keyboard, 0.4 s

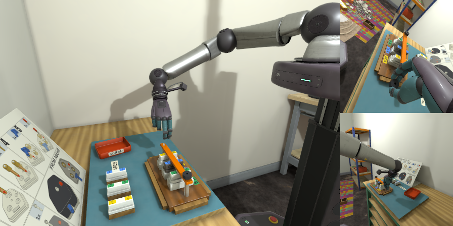R -18 316 663, 0 100 1, 14 1 -99, 17, tips 15 31 124, 24 63 125, 6 64 125, -10 43 56, -22 42 51. Camera 1180, 0 33 95, 100 1 0

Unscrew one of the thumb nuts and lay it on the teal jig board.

> d1 f40 w15 e37 x15
